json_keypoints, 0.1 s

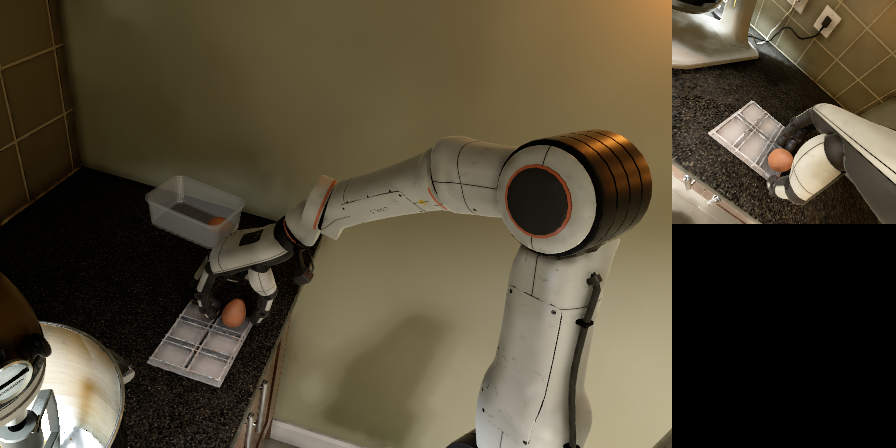R 496 -261 944, 0 0 -100, 100 10 0, 59, tips 21 27 177, 34 107 178, 9 107 178, -14 57 94, -31 56 85. Camera 282 359 1651, 8 -81 -59, -96 -23 17
{"arm": {"points": [495.9, -261.1, 1064.3, 456.5, -264.8, 944.4, 534.9, -257.1, 944.3], "thumb": [21.3, 26.8, 176.7], "index": [33.9, 106.6, 178.2], "middle": [9.3, 107.0, 177.7], "ring": [-14.1, 56.7, 93.8], "little": [-30.6, 55.7, 84.9]}}

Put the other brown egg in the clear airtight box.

{"arm": {"points": [496.1, -260.8, 1064.5, 458.7, -264.5, 944.5, 533.4, -257.1, 944.4], "thumb": [21.3, 30.8, 176.7], "index": [33.9, 103.6, 178.2], "middle": [9.3, 105.0, 177.7], "ring": [-14.4, 56.9, 93.2], "little": [-29.8, 55.7, 84.0]}}
